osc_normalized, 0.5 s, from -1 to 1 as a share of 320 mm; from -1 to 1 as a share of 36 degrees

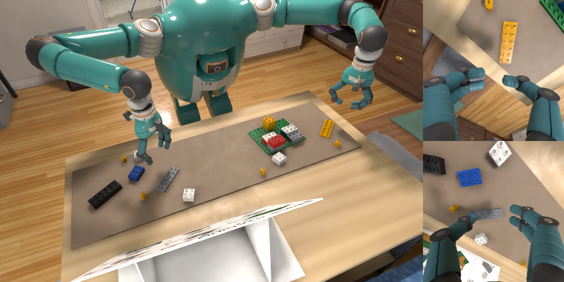R 439 -338 876, 1 1 -100, -63 77 0, 56, tips 0 -37 146, 12 36 146, -12 36 146. L 523 320 876, -1 -1 -100, -80 -60 1, 27, tips 0 23 130, 12 -21 131, -12 -22 131. Base. Camera 1004 -380 1436, -67 26 -70, 41 91 -5

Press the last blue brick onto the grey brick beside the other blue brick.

[-0.047, -0.219, -0.087, -0.005, 0.001, 0.178, 0.11, 0.000, 0.000, 0.000, 0.000, 0.000, 0.000, 0.000, 0.000, 0.000, 0.000, 0.000, 0.000, 0.000, 0.000, 0.000, 0.56, 0.000, 0.000, 0.000, 0.000, 0.000, 0.000, 0.000, 0.000, 0.000, 0.000, 0.000, 0.000]
